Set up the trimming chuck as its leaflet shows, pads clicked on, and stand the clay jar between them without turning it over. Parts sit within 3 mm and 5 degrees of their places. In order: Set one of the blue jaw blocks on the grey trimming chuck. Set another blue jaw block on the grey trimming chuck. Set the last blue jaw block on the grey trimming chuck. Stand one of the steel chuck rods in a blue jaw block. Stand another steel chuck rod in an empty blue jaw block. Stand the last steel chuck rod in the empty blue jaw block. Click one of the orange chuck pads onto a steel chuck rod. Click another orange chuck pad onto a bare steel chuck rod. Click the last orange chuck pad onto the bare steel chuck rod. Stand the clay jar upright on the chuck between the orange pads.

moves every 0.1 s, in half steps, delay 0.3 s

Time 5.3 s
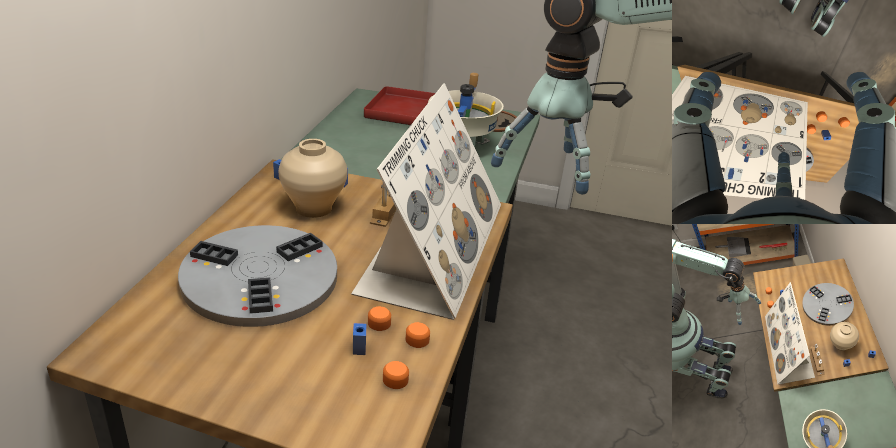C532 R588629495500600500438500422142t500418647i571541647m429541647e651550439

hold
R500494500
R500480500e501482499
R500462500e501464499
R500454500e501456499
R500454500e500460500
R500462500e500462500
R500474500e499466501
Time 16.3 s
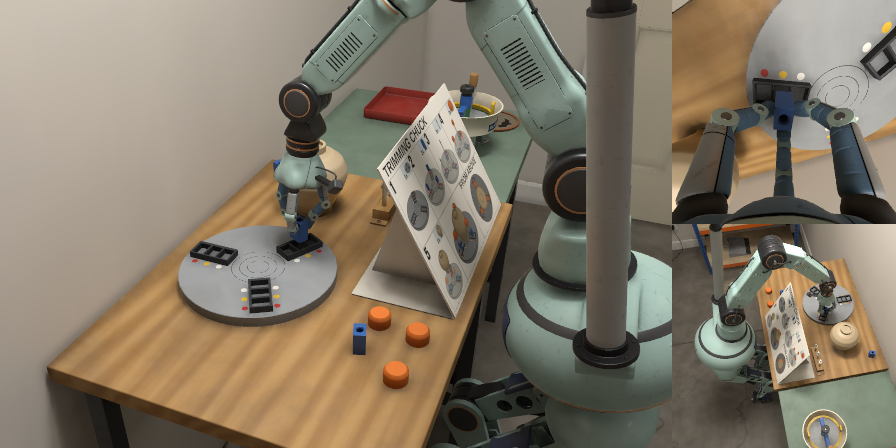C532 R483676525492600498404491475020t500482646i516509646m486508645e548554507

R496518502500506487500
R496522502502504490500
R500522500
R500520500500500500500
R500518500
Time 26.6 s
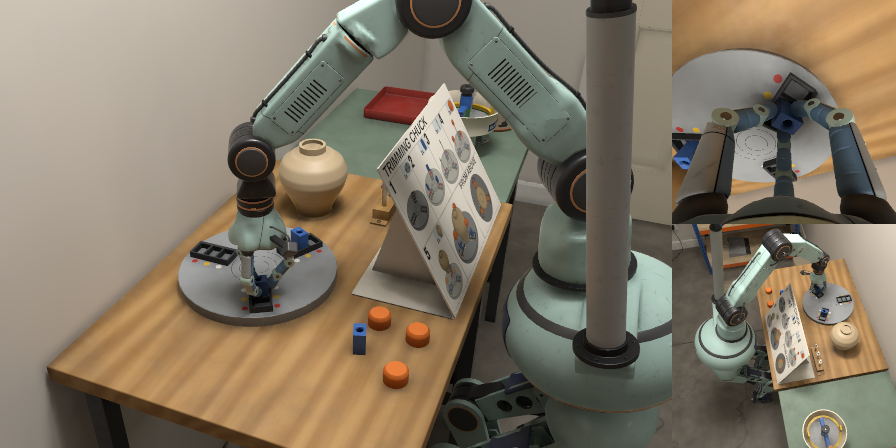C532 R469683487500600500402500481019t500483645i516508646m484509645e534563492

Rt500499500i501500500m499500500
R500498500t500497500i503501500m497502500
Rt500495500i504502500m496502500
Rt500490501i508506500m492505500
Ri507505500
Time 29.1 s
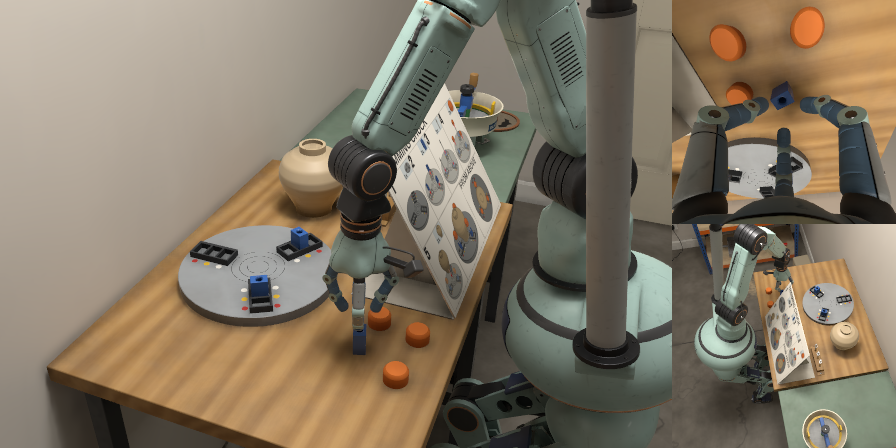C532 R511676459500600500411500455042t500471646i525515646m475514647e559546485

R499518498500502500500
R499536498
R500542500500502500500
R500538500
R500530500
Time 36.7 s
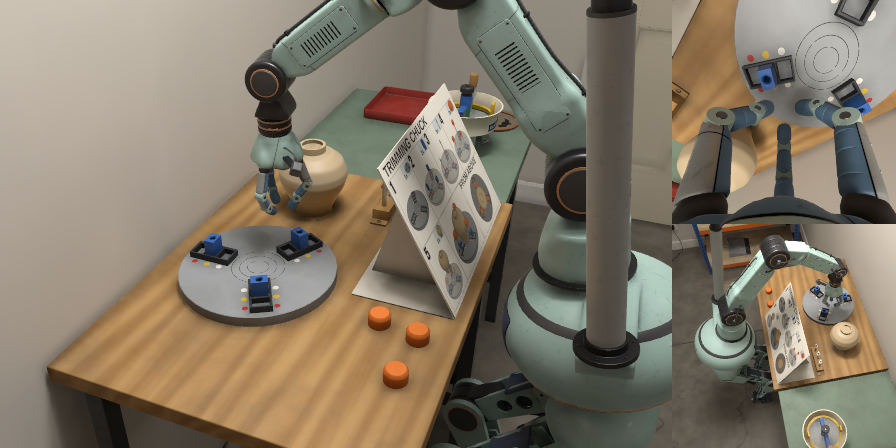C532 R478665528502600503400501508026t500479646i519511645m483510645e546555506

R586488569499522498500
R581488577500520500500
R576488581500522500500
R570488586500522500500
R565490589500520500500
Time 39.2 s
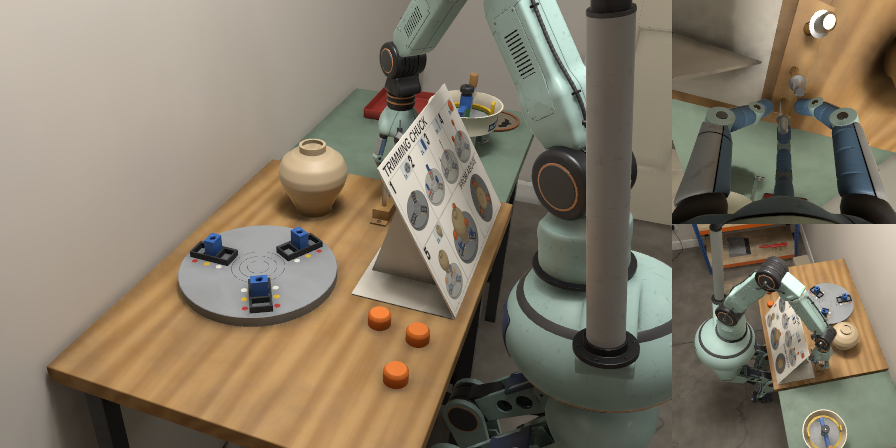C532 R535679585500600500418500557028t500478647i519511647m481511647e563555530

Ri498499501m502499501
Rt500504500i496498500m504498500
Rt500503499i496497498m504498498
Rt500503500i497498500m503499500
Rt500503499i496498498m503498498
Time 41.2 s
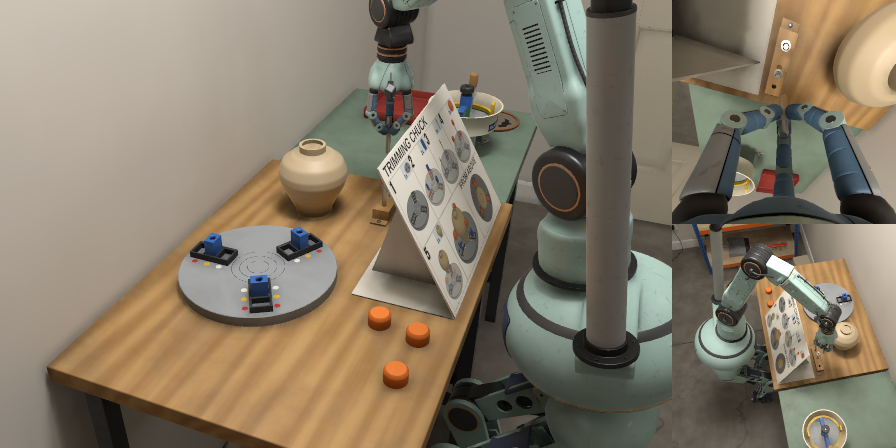C532 R527650579500600500418500557005t500489646i509505646m491505645e569546515

R412494436
R412502436
R412510436
R411514434
R411516434
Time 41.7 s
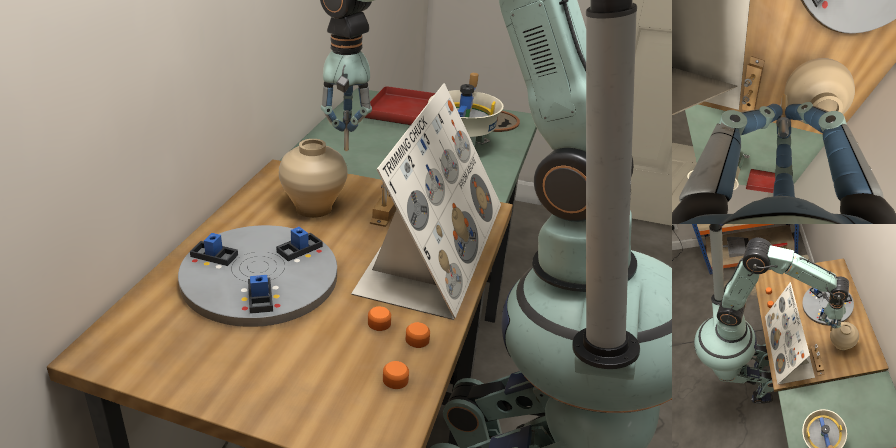C532 R504642563501600500418500557005t500489646i509505646m491505645e565547511

R412518436
R412520436
R412522436
R412522438
R412526436
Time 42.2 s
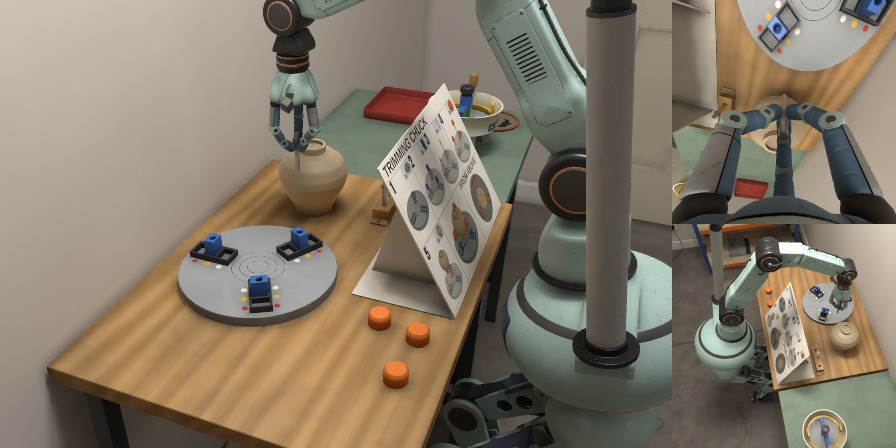C532 R480645545501600500418501557005t500489646i509505646m491505645e552553510

R414530437
R417534438
R422538444
R444540458
R466538476
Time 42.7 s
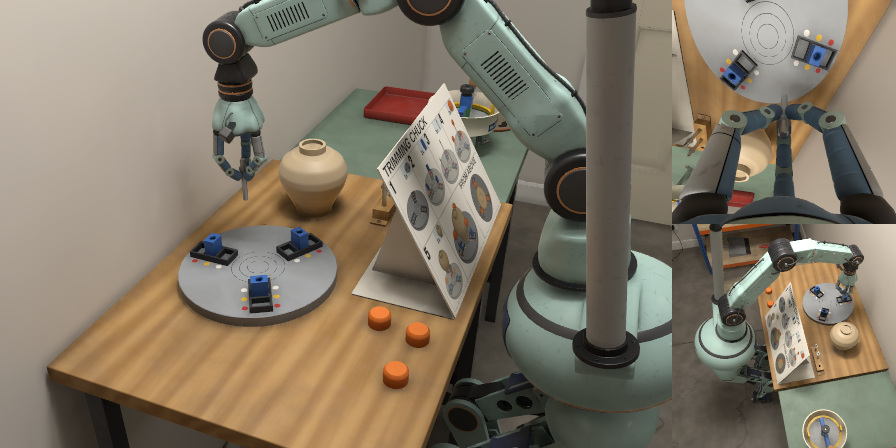C532 R456652528501600500418501557005t500489646i509505646m491505645e536564507

R487522491
hold
R500500500
hold
hold
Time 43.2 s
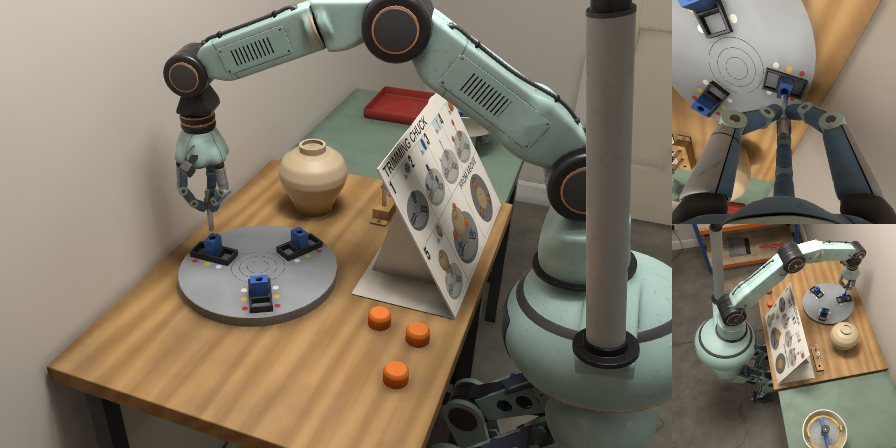C532 R443661519501600500418501557005t500489646i509505646m491505645e525576504

R502506499
R501514497
R501520497
R500524500
R500530500
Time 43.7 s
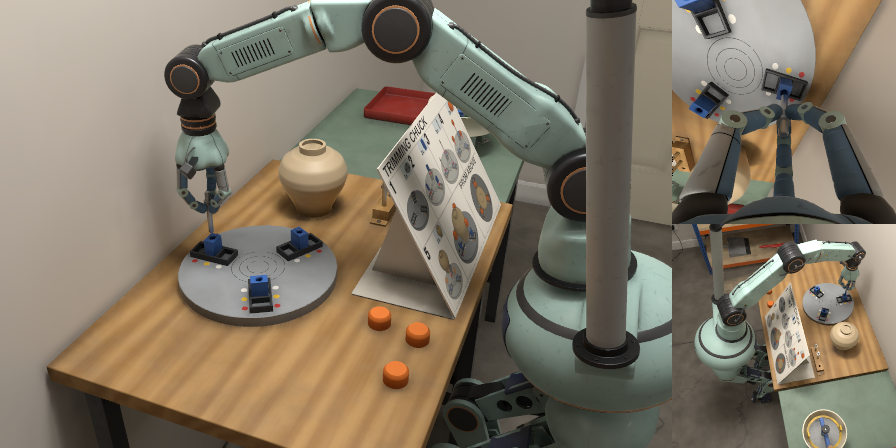C532 R443662519500600500418500557005t500489646i509505646m491505645e525576504

R500532500
R500530500
R500526500
R500516500t500507496i491495495m508495496
hold
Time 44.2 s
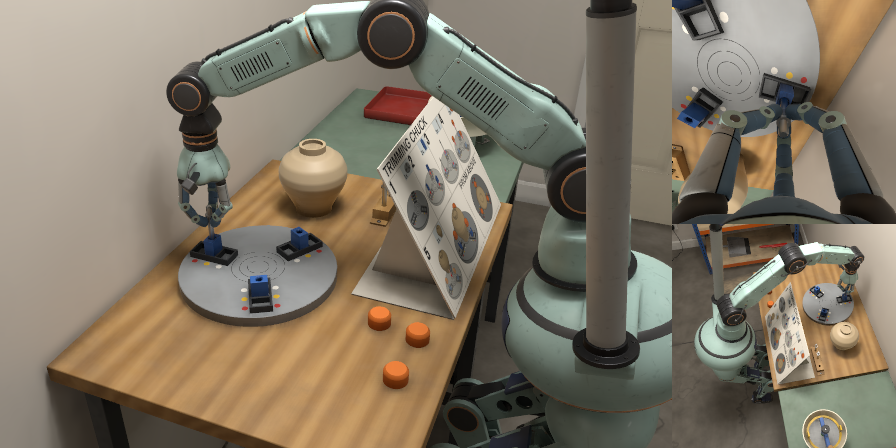C532 R443670519500600500418500557005t500489646i509505646m491505645e523578504

hold
R500500500t500505497i493496496m506496496
R500498500t500502499i498499499m502499499
Rt500499500i501501500m499501500
R500498500t500497500i503502500m497502500
R500498500t500495500i504502500m496502500
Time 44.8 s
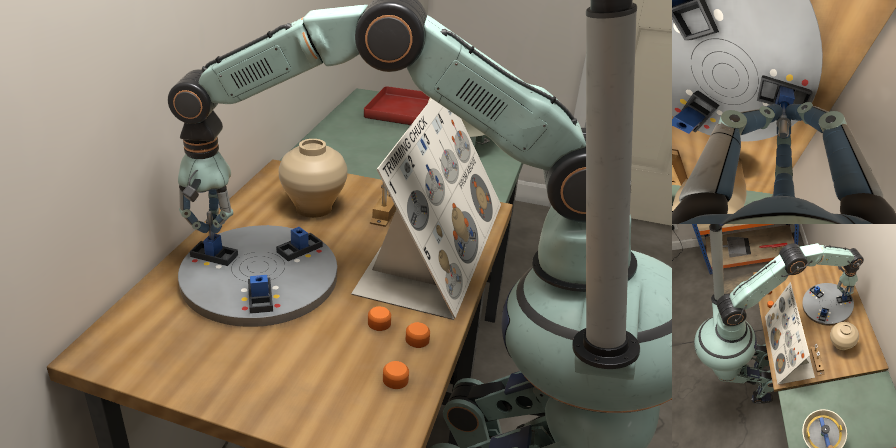C532 R443672519500600500418500557005t500489646i509505646m491505646e522579504

Rt500489500i510505500m491505500
Rt500491501i508504501
Rm494504501
R500496500
R500480500
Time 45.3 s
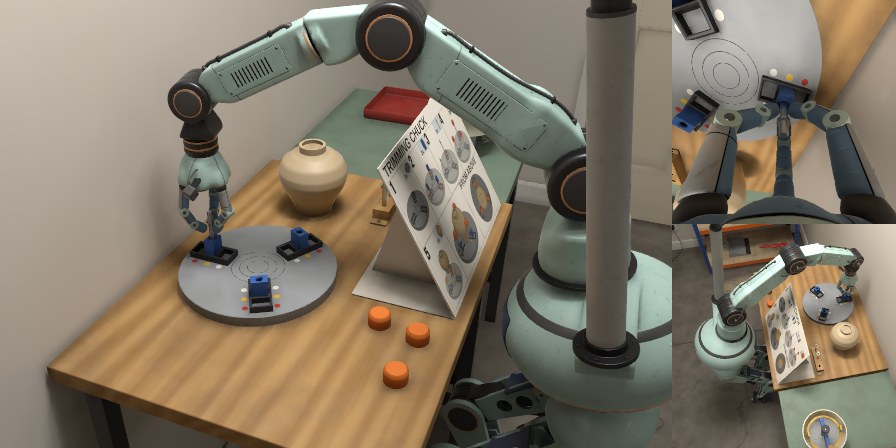C532 R443672519500600500418500557016t500483646i513508646m486508646e523579504

R503458501i501501500
R509438505
R520428515500502500500
R546436531500504500500
R568454545500504500500
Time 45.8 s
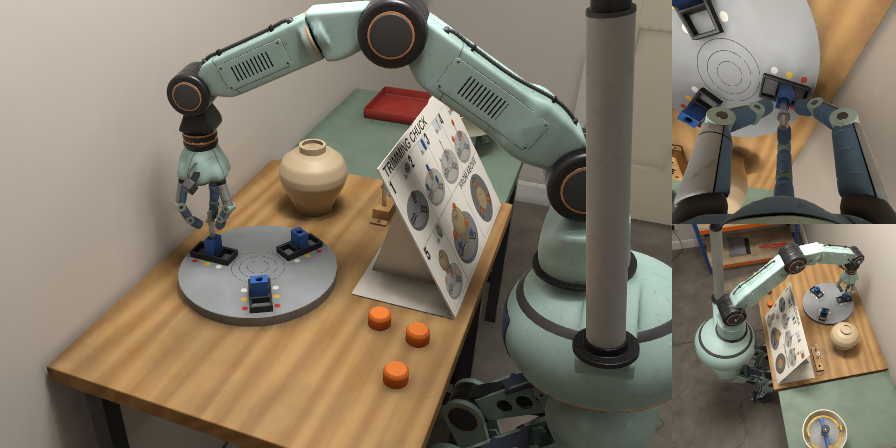C532 R443668519500600500418500557029t500477647i519511647m480512646e524577504

R581468554500504500500
R587478556499504498500
R587486556499506498500
R588492560502506499500
R590496559502506499500
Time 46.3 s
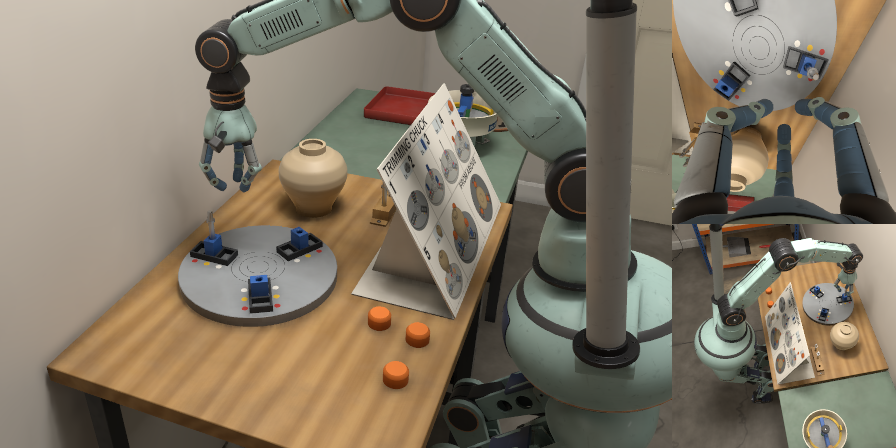C532 R457653528499600500420499559030t500477647i520512647m480512646e537563507

R589498557499506498500
R589500557499508498500
R588502558
R585504557502506499500
R588506560502508499500
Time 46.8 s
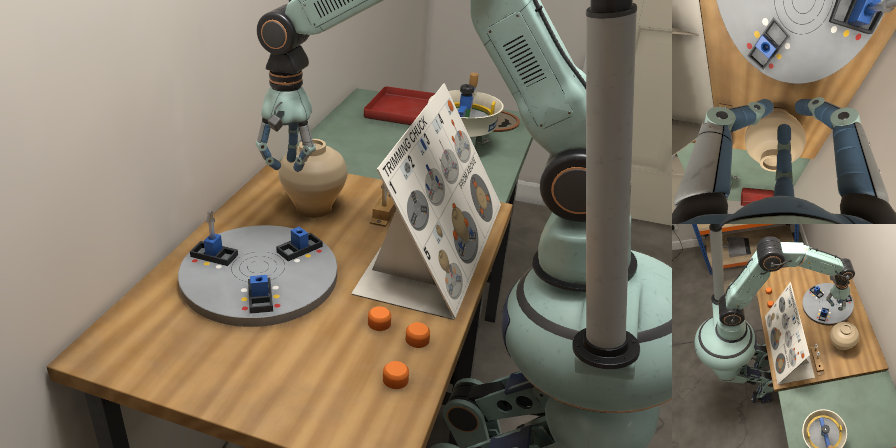C532 R481651543499600500423500564030t500477647i520512647m480512646e553552509

R590508559501506497500
R589512557499506498500
R587516556500506500500
R585522557502506499500
R581534552
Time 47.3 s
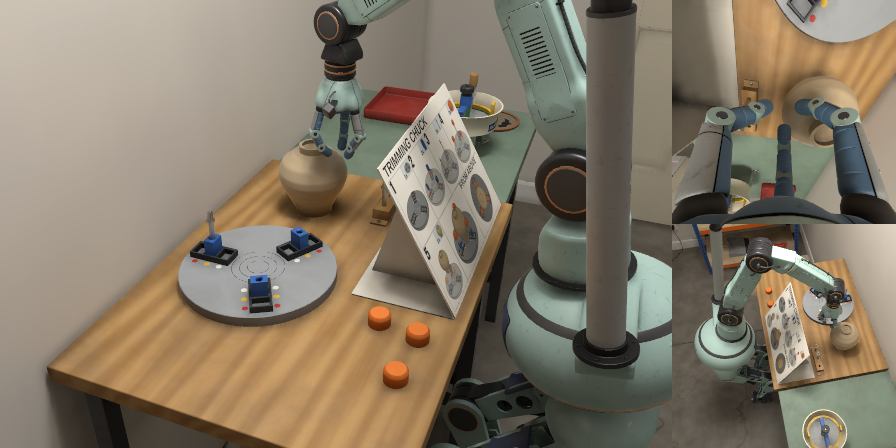C532 R506652558499600500427500568030t500477647i520512647m480512646e564547511

R571544546501504497500
R549548532
R526542517502504499500
R511526504
R503508501
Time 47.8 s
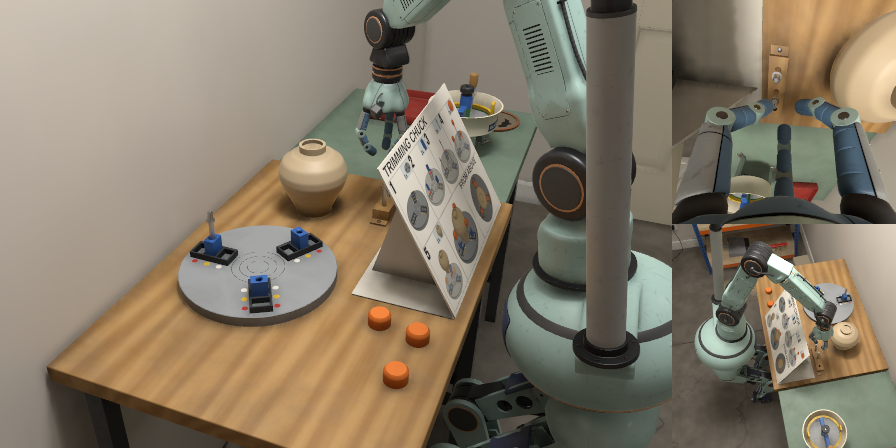C532 R528660573499600500430500572030t500477647i520512647m480512646e568547515

hold
hold
R497522499
R497544499
R499552498
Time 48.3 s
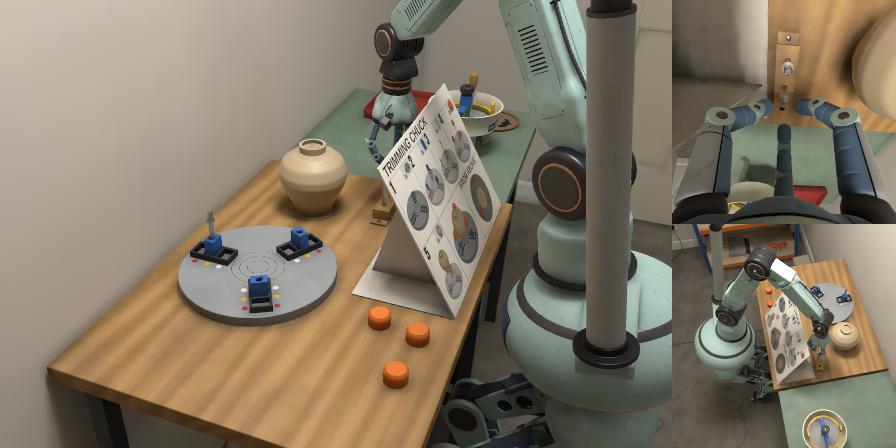C532 R532666575500600500432500573030t500477647i520512647m480512646e567548518

R500546500
R500538500
R500526500500500500500t500506500i495497500m505497500
R500514500i496497500m504497500
Rt500505498i495497498m505497498
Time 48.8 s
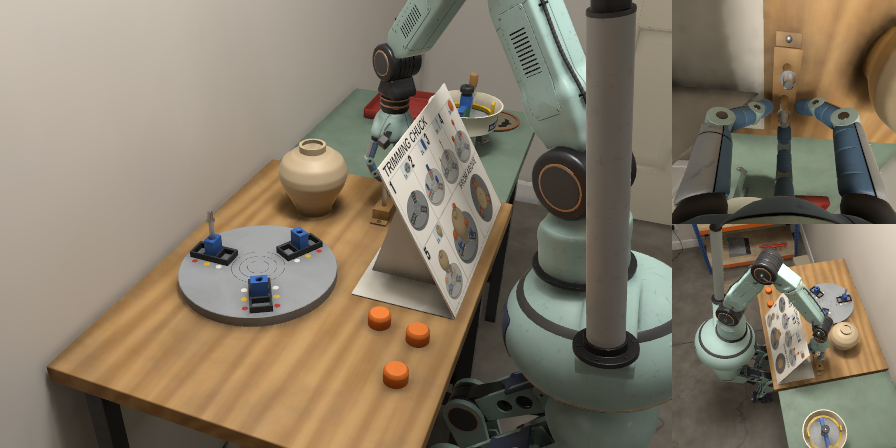C532 R531677575500600500431500573030t500477647i520512647m480512646e563551523

R500502500t500504500i496498500m504498500
Rt500504500i496498500m504498500
Rt500503501
Rt500504500i496498500m504498500
Rt500501499i499499499m501499499
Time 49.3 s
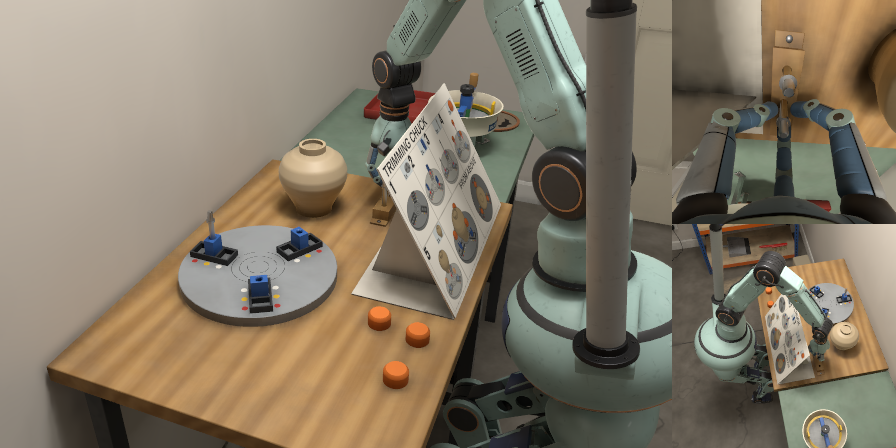C532 R531680575500600500431500573017t500484646i514509646m486509646e562553525

Rt500504498i495497497m505497497
Rt500501499i499499499m501499499
Rt500504499i495497498m505497498
Rt500507497i492495496m508495496
Rt500508497i490494495m510494495
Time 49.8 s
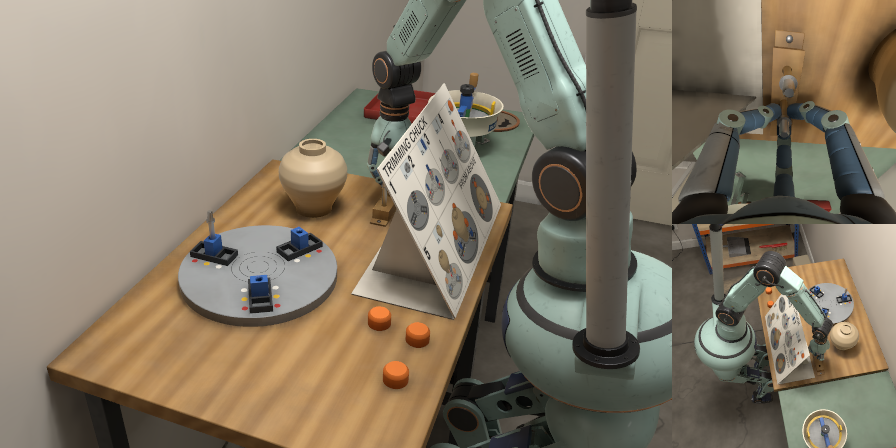C532 R531680575500600500431500573008t500488646i510506645m490506645e562553525

R500496500i491495495
R500478500
R497458499
R491438495
R479428488
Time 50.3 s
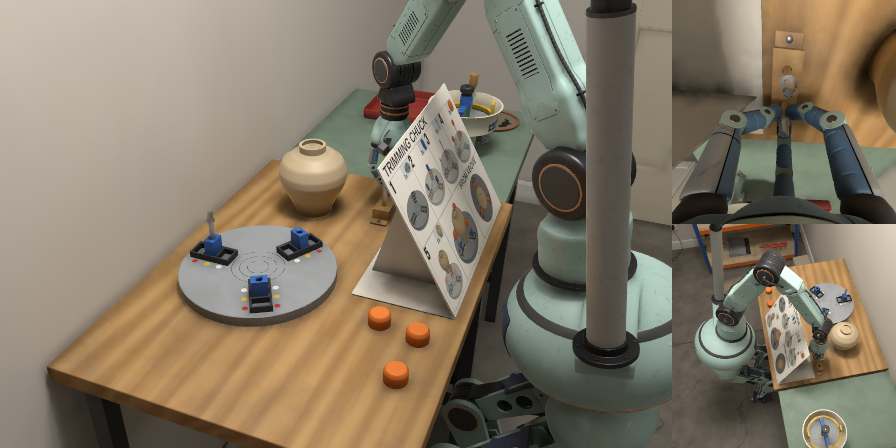C532 R531679575500600500431500573005t500489646i509505645m491505645e562553525

R453436471
R430454456
R416470449
R414482446
R418486440498500501500
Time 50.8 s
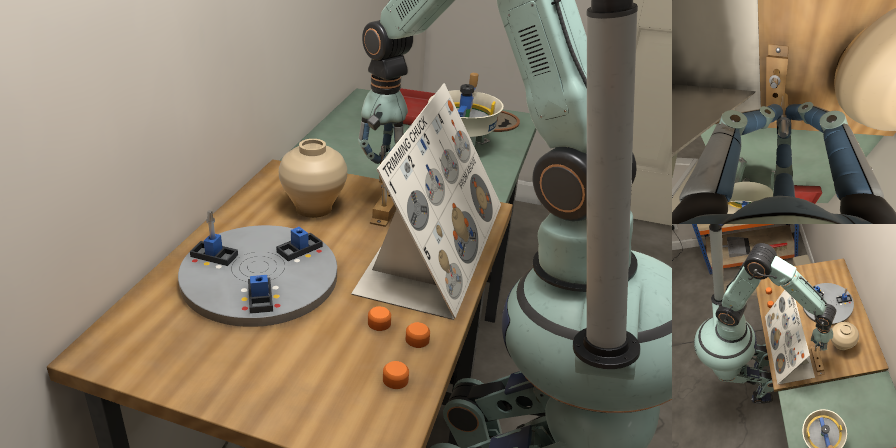C532 R524663570500600500432500573005t500489646i509506645m491505645e566548517

R422486431
R428484424
R434484418
R442486412
R449490411
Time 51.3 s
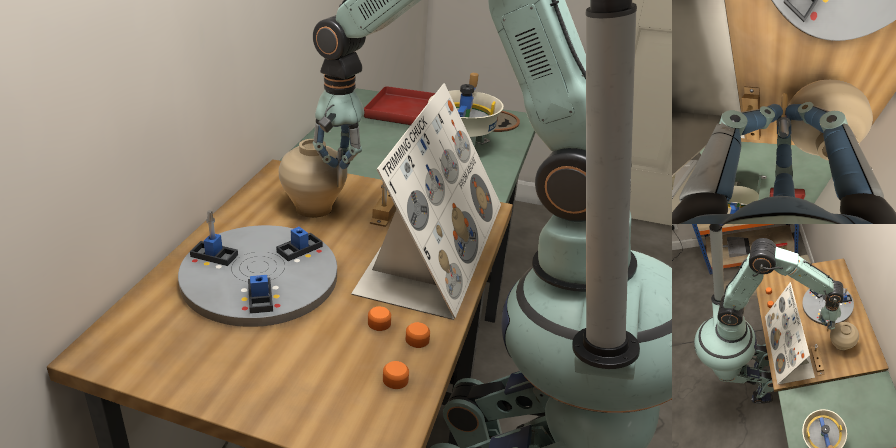C532 R502658554500600500432500573005t500489646i509506645m491505645e561549512

R454500413
R458514416
R472526442
R486534471
R495524489
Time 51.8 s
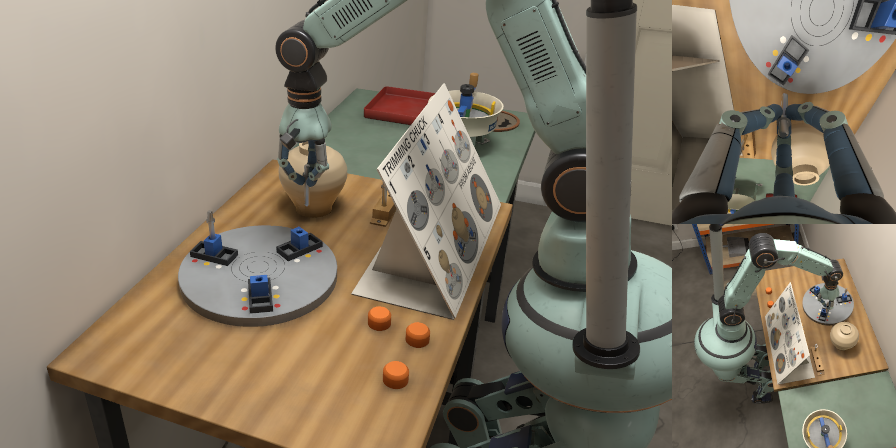C532 R487656530500600500432500573005t500489646i509506645m491505645e557549505

hold
hold
hold
R503508501
R504516500
